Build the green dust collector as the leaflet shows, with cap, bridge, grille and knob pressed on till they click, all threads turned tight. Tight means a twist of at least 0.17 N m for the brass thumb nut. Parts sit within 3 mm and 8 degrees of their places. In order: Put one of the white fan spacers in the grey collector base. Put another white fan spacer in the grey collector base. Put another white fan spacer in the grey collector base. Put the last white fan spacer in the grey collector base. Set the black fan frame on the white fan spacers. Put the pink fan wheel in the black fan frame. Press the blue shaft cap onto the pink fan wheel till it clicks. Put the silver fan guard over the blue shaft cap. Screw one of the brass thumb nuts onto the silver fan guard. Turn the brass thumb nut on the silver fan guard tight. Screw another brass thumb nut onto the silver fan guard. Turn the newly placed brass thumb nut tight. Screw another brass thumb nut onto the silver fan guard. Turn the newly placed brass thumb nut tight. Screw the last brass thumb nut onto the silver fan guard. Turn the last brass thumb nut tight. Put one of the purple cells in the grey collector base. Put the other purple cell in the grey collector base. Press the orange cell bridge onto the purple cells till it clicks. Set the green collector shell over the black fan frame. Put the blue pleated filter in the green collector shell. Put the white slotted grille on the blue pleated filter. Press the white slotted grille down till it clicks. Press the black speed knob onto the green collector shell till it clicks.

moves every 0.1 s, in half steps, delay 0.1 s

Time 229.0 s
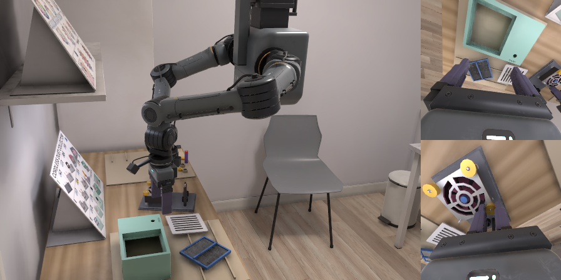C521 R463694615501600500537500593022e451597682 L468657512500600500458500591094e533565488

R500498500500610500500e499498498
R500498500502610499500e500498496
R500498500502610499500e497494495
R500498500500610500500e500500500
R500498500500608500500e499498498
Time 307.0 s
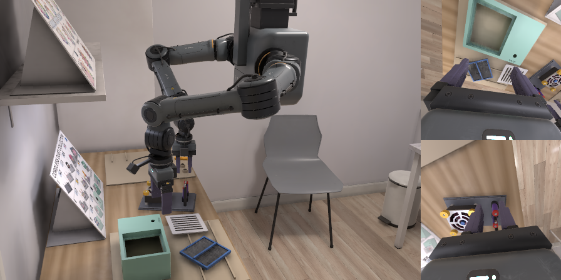C521 R477684628500600500598500518036e445576682 L468657512500600500459500591094e533565488

R492512576500462500500
R492512576500462500500
R490512577500464500500e509508583
R490512577500464500500e517522599
R493512578500462500500e528530603
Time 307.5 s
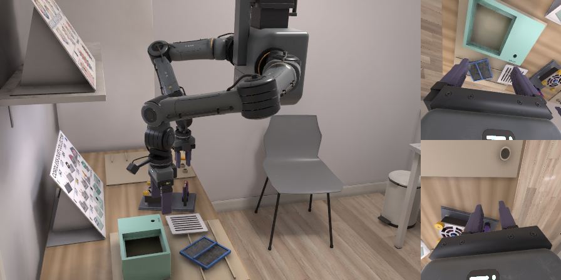C521 R475687647500600500588500548036e446575698 L468657512500600500459500591094e533565488

R492512576501462502500e533528604
R492514576501462502500e538520597
R492514576500462500500e544510594
R492512576500462500500e550506594
R490512577500462500500e557506590
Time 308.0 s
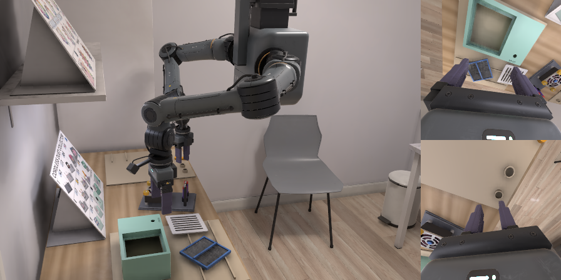C521 R472691670500600500562500579036e458581731 L468657512500600500459500591094e533565488

R493514578500462500500
R492512576500462500500e560496575
R492512576501462502500e563494571
R490512577499462503500
R490514577500462500500
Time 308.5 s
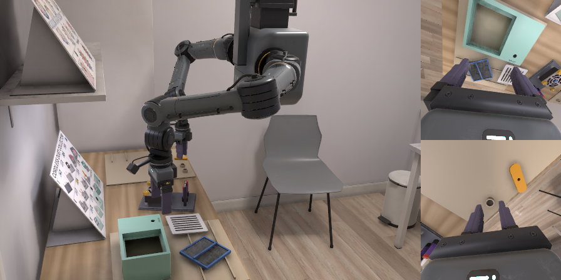C521 R470694689499600500533500594036e472580748 L468657512500600500459500591094e533565488

R491512574500464500500e560492548
R492512564500468500500
R497514555500472500500
R494514532498482501500
R497514513500492500500
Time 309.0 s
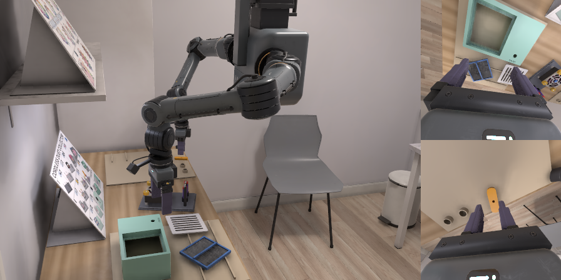C521 R468698707499600499503501600036e487577760 L468657512500600500458500591094e533565488

R499510503
R500506500
hold
hold
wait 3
R500510500
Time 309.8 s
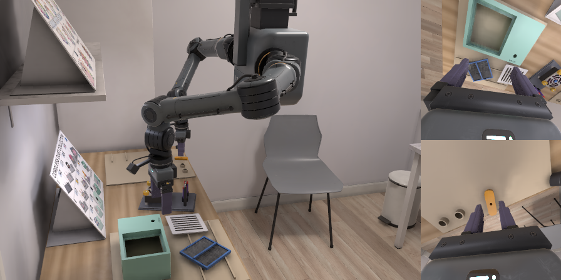C521 R468700708499600500502500600036e486578759 L468657512500600500458500591094e533565488

R500522500498500501500
R500528500
R501526502
R500516500
R498508501500502500500
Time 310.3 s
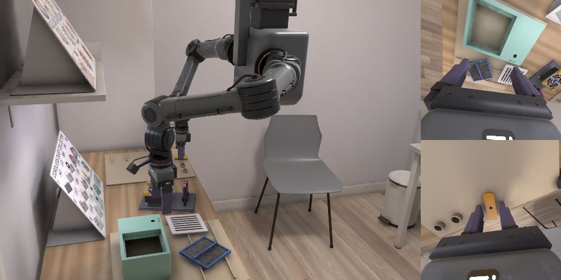C521 R468705708499600499502501600036e484580758 L468657512500600500458500591094e533565488

hold
hold
R500500500500500500464
hold
hold
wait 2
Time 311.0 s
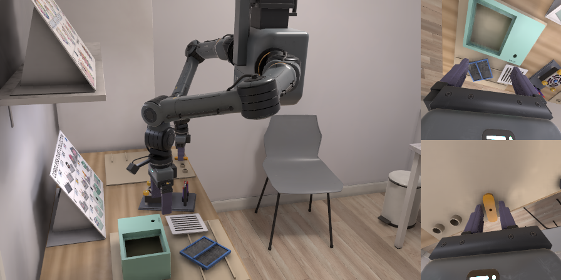C521 R468706708499600499503501600035e484581757 L468657512500600500459500591094e533565488

hold
hold
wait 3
R501484488500504500500
R504468473500512500500
R506470450500524500500
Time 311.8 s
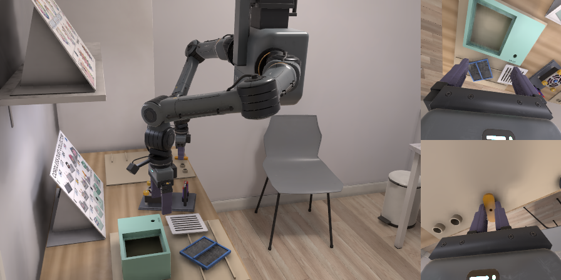C521 R468705707499600499504501600021e484580758 L468657512500600500458500591094e533565488

R508478428500534500500
R509480417500536500500
R509480417500536500500e445516449
R510482419501538497500
R509480417501538497500
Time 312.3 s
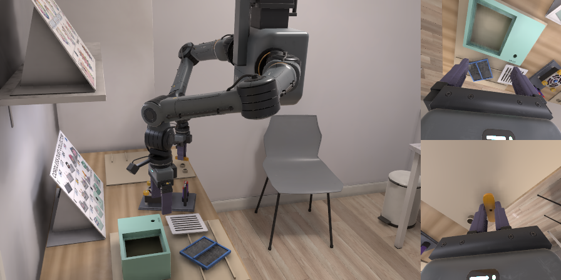C521 R470697686499600499537501593021e471584746 L468657512500600500459500591094e533565488

R512482418500538500500
R510482419500538500500
R510480419500538500500
R510480419500538500500e456516417
R512482418500538500500
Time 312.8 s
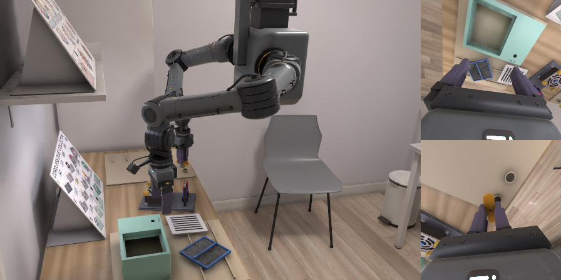C521 R473693666499600500564501576021e461590731 L468657512500600500458500591094e533565488

R509482417499538498500
R509482417499538498500e471510412
R510480419502536499500e464488399
R510480419500536500500e465466392
R510480419500538500500e476472400
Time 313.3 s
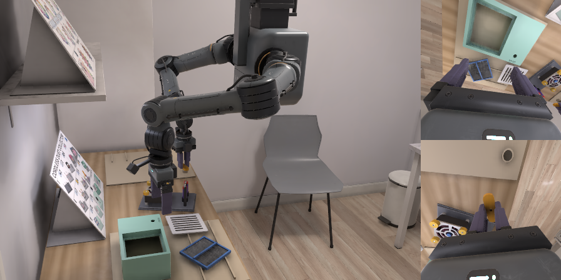C521 R476687643500600500587500549021e451592706 L468657512500600500459500591094e533565488

R510480419500538500500e486476402
R510482419500538500500e492476405
R509482417499538498500e498470407
R511484420499536498500e505480417
R508496433500530500500
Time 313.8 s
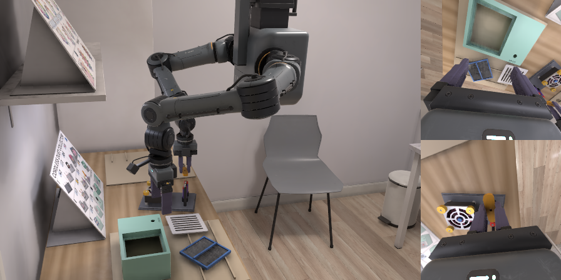C521 R479682618500600500599500512021e447583674 L468657512500600500458500591094e533565488

R506510450500522500500
R503516476500512500500
R501514493
R500510500
R500506500
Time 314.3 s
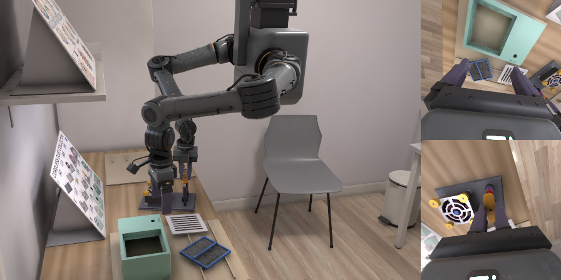C521 R480684609500600501600500498021e449586668 L468657512500600500459500591094e533565488

hold
hold
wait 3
R500504500498500501500
R501508502
R501510502
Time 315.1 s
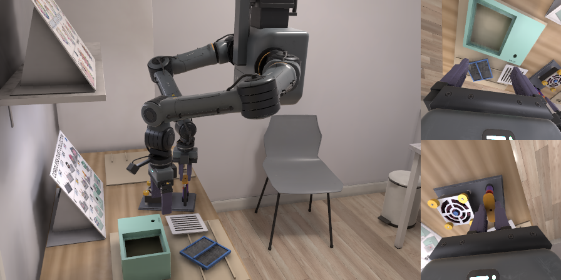C521 R480685609500600500600500498021e450587668 L468657512500600500458500591094e533565488

R500508500499500498500
R499508498
R498508501
hold
hold
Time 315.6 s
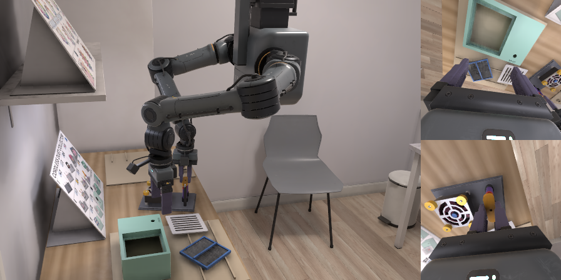C521 R480687609500600499600500498021e450588669 L468657512500600500458500591094e533565488

hold
R500502500
R500506500
R500512500
R500512500
R500518500
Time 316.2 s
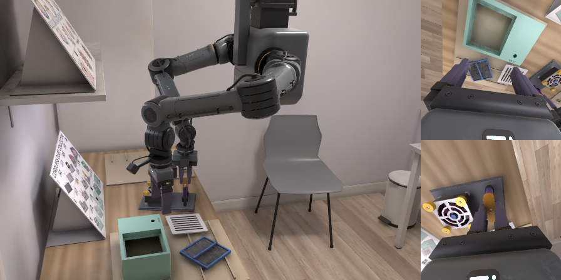C521 R480688609500600499600500498021e450589669 L468657512500600500459500591094e533565488

R500522500
hold
hold
R500512500
R500504500
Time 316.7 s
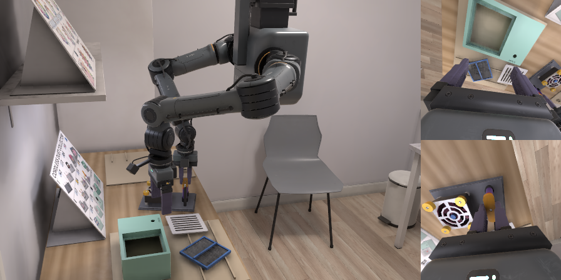C521 R480689609500600500600500498021e450589669 L468658512500600500459500591094e533565488

R500500500
R499498498
hold
hold
R500498500498502501511
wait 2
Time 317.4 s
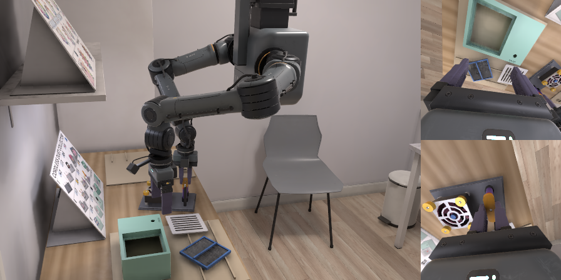C521 R480689609500600500600500498021e450589668 L468657512500600500458500591094e533565488

hold
hold
hold
hold
hold
R500480500 L490506498500486500460
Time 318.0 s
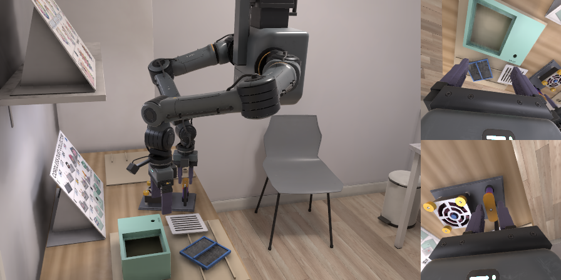C521 R480688609500600500600500498032e450589669 L468657512500600500458500591094e533565488

R499460507500500500510e490472507 L478514496500472500460
R492454538500498500500e483466538 L471518497500466500460
R488460569e480456562 L471518497500464500500
R486482592500498500500e484466580 L471518497500462500460
R486504599500496500500e492484594 L472518494500462500460
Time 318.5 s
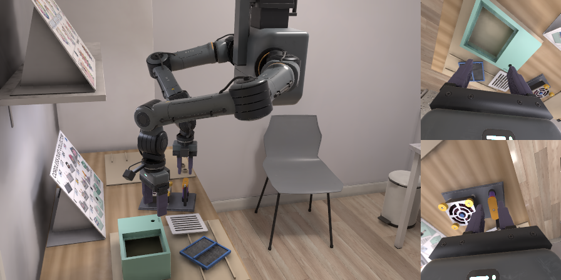C521 R479679617500600499600500498035e447581677 L462661511500600500438500578070e527567490

R487514603e499494604 L472518494500464500473
R486516604500498500500e506494609 L471516497498464501500
R484516605502498499500e515496609 L471518497498464501500
R486514604502498499500e521490613 L472518494500464500500
R486516604500496500500e533490613 L472518494500462500500
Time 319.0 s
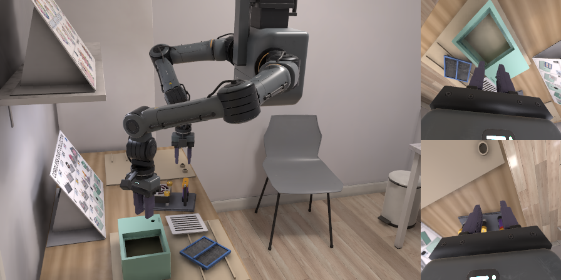C521 R475682645500600499600500501042e448579705 L454666510500600500414500552028e520570493

R486516604e543490615 L472518494500462500500
R486514604500498500500e555492613 L471518497500464500500
R486514604500498500500e570498615 L471518497500464500500
R484514605500498500500e584504612 L471516497500464500500
R486514604500496500500e587500597 L472518494500464500500
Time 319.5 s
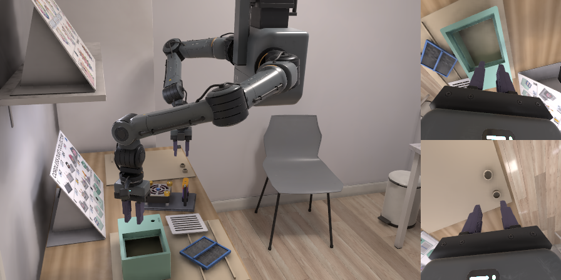C521 R471686674500600499600500504042e461577737 L447671509500600500402500518028e513574498

R484514605 L472518494498464501500
R485516602500498500500 L472518494498464501500
R486514604500498500500 L473520496500464500500
R486514604501496502500 L478520496500466500500
R484514605 L486518498500478500500
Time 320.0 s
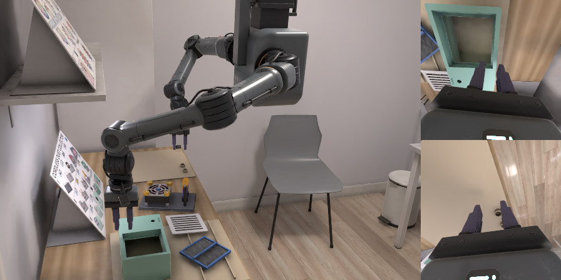C521 R466690706500600499600500506042e489574762 L438676507500600500402500480028e505580505

R486514604500498500500 L493514499500490500500
R486514604502496499500 L497508499
R484514600 L499504498
R487514581500498500500
R493514557
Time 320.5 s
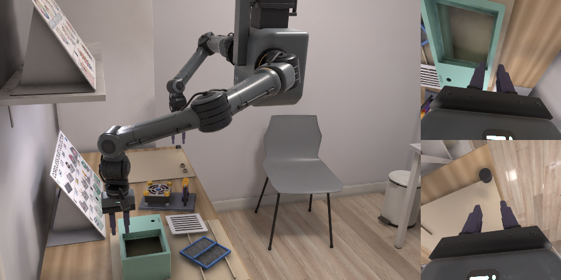C521 R462694731500600500600500509042e501571767 L437679507500600500404500473028e504581507

R496514531
R497512513
R499508503
R500506500
hold
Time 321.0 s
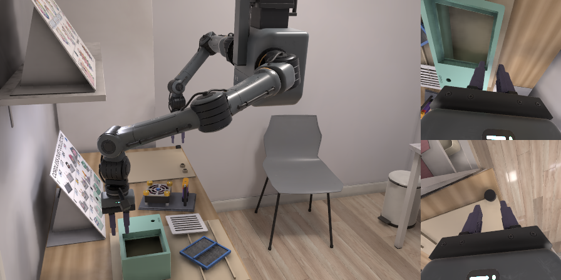C521 R461697740500600500600500510042e502571768 L437679507500600500404500473028e504581507

hold
hold
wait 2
L501514502
L501530502
L501538502498500501500
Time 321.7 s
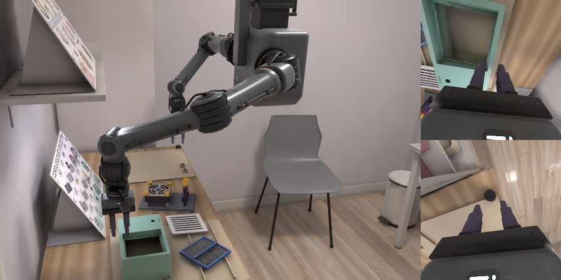C521 R461698740500600500600500510042e502572767 L437681507500600500404501473028e504582507

L500536500
L500526500
L500512500
L500502500
L500500500501500502472
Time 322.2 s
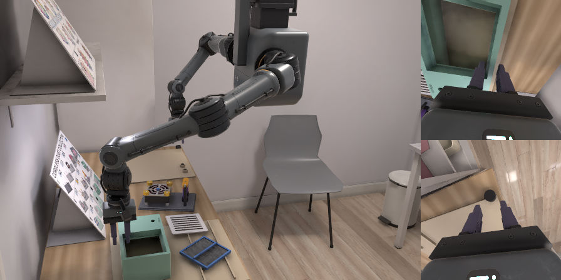C521 R461698740500600500600500510042e502572767 L437688507500600499404500473028e503586509

hold
hold
hold
hold
hold
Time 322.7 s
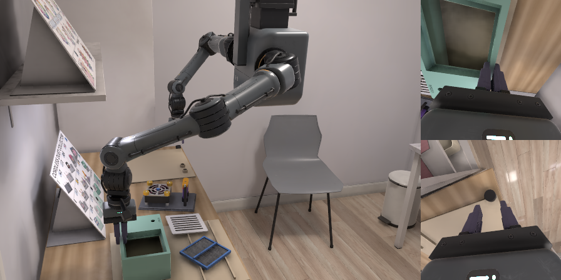C521 R461698740500600500600500510042e502572767 L437688507499600500404499473009e503586509

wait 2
L500480500
L503458505500502500500
L505440522499514498500
L508438543501526497500
L514452563501534497500
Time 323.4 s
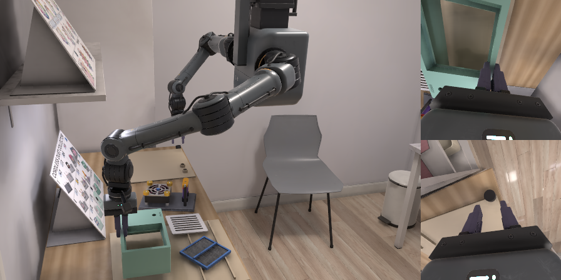C521 R461698740500600500600500510042e502572767 L438681509499600499403499477009e505582506

L519468573501536497500e504480494
L518478580502536499500e497484499
L518480580501536497500e489484505
L518478579501538497500
L516478579501538497500e482482514
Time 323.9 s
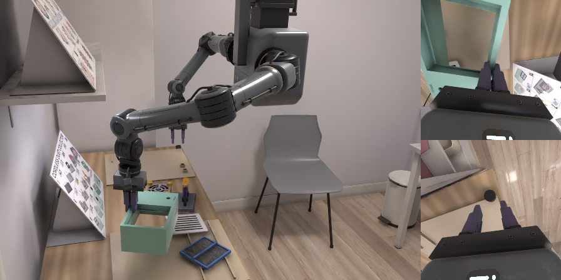C521 R461698740500600500600500510042e502572767 L442672529499600500401499511009e506577504

L516478579500536500500e479474515
L518480580499536498500e478478518
Re501500502 L520480579501536497500e472480525
L518478579501536497500e468468530
L516478579499536498500e464468536
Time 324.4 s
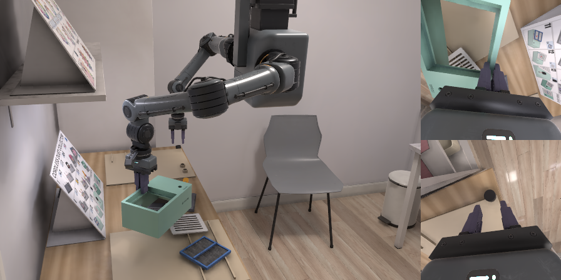C521 R461698740500600500600500510042e502572768 L447666551499600500411499545009e501571508

L518480579499536498500
L518480580499536498500e468482539
Re508506503 L518480580499538498500e465468545
L518478579499538498500e465470547
L518478579499536498500e467480550
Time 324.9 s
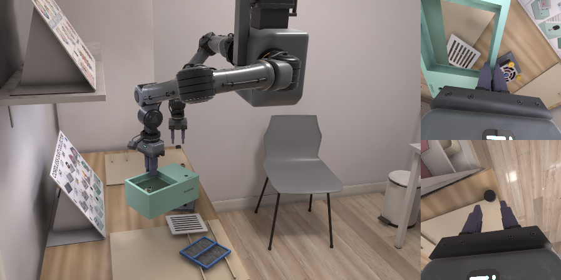C521 R461698740500600500600500510042e502572767 L452661574499600500432499574009e492564518

L519480578499536498500e469476554
L518480579499536498500e469460558
L518478579499536498500e471464562
L516478579500536500500e474476567
L520480579497536499500
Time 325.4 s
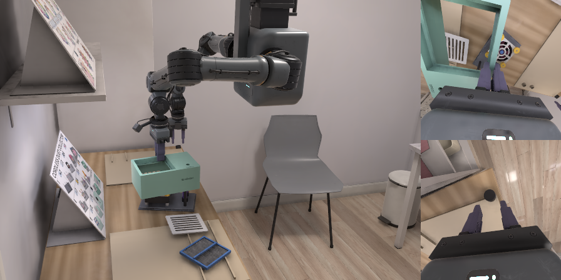C521 R461698740500600500600500510042e501571767 L457656596500600501462499593009e483556533

L518480579497536499500
L516486579500536500500
L518498574500534500500
L513520552497524499500
L505538527497512499500
